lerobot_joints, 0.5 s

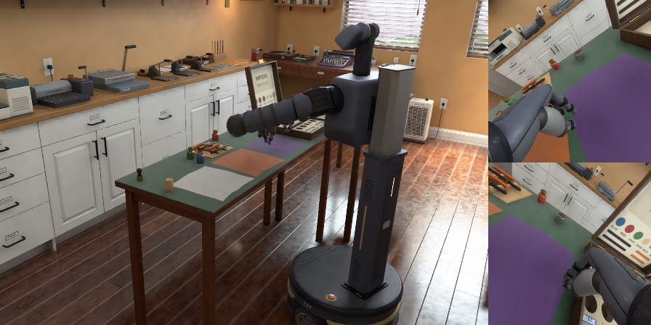R joints 75 40 -89 114 45 -62 65, 522 -62 834, -1 11 -99, 94 34 3, 0, tips 15 39 125, 17 49 125, 6 44 69, -10 40 62, -21 39 56. L joints 62 45 -81 134 29 -100 103, 446 140 834, 7 -9 -99, -94 -35 -3, 2, tips 10 -33 125, 22 -56 127, 6 -42 81, -10 -39 66, -21 -39 58. Torso joints 612. Base. Camera -1050 1497 1510, 72 -59 -37, -62 -78 3
{"right_j1.pos": 75.4, "right_j2.pos": 40.4, "right_j3.pos": -89.1, "right_j4.pos": 113.8, "right_j5.pos": 45.1, "right_j6.pos": -61.5, "right_j7.pos": 65.0, "right_grip.pos": 0, "right_thumb_x.pos": 14.6, "right_thumb_y.pos": 38.6, "right_thumb_z.pos": 124.6, "right_index_x.pos": 17.5, "right_index_y.pos": 49.3, "right_index_z.pos": 125.0, "right_middle_x.pos": 6.3, "right_middle_y.pos": 44.0, "right_middle_z.pos": 69.4, "right_ring_x.pos": -9.7, "right_ring_y.pos": 40.3, "right_ring_z.pos": 62.1, "right_little_x.pos": -21.0, "right_little_y.pos": 39.4, "right_little_z.pos": 56.3, "left_j1.pos": 62.5, "left_j2.pos": 44.6, "left_j3.pos": -81.0, "left_j4.pos": 133.6, "left_j5.pos": 29.2, "left_j6.pos": -100.0, "left_j7.pos": 103.1, "left_grip.pos": 2, "left_thumb_x.pos": 9.5, "left_thumb_y.pos": -32.6, "left_thumb_z.pos": 124.9, "left_index_x.pos": 22.3, "left_index_y.pos": -56.4, "left_index_z.pos": 127.3, "left_middle_x.pos": 5.6, "left_middle_y.pos": -42.2, "left_middle_z.pos": 80.6, "left_ring_x.pos": -9.5, "left_ring_y.pos": -39.0, "left_ring_z.pos": 66.0, "left_little_x.pos": -21.0, "left_little_y.pos": -38.8, "left_little_z.pos": 57.8, "t1.pos": 612.2, "forward.pos": 0.0, "left.pos": 0.0, "turn_left.pos": 0.0}

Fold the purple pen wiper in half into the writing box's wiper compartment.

{"right_j1.pos": 75.4, "right_j2.pos": 40.4, "right_j3.pos": -89.1, "right_j4.pos": 113.8, "right_j5.pos": 45.1, "right_j6.pos": -61.5, "right_j7.pos": 65.0, "right_grip.pos": 0, "right_thumb_x.pos": 14.6, "right_thumb_y.pos": 42.5, "right_thumb_z.pos": 123.6, "right_index_x.pos": 17.4, "right_index_y.pos": 50.1, "right_index_z.pos": 124.9, "right_middle_x.pos": 6.3, "right_middle_y.pos": 43.9, "right_middle_z.pos": 71.5, "right_ring_x.pos": -9.7, "right_ring_y.pos": 41.0, "right_ring_z.pos": 62.6, "right_little_x.pos": -21.2, "right_little_y.pos": 39.7, "right_little_z.pos": 57.3, "left_j1.pos": 62.5, "left_j2.pos": 44.6, "left_j3.pos": -81.0, "left_j4.pos": 133.6, "left_j5.pos": 29.2, "left_j6.pos": -100.0, "left_j7.pos": 103.1, "left_grip.pos": 100, "left_thumb_x.pos": 13.2, "left_thumb_y.pos": 12.5, "left_thumb_z.pos": 122.7, "left_index_x.pos": 23.0, "left_index_y.pos": -106.3, "left_index_z.pos": 124.2, "left_middle_x.pos": 4.2, "left_middle_y.pos": -103.3, "left_middle_z.pos": 125.4, "left_ring_x.pos": -11.9, "left_ring_y.pos": -103.9, "left_ring_z.pos": 122.1, "left_little_x.pos": -27.9, "left_little_y.pos": -99.7, "left_little_z.pos": 104.7, "t1.pos": 612.2, "forward.pos": 0.0, "left.pos": 0.0, "turn_left.pos": 0.0}
